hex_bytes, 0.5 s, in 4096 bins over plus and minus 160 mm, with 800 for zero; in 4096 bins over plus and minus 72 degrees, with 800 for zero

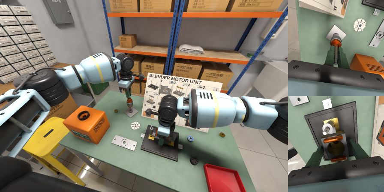R 94 475 252, 0 100 0, 30 0 95, 74. L -96 384 467, 0 100 0, -30 0 -95, 11. Base. Head 12 40. Camera 1345, 0 64 77, 100 0 0

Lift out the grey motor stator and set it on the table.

7F980785C8047FE8009087F17F5942800800800FFF800800800800800
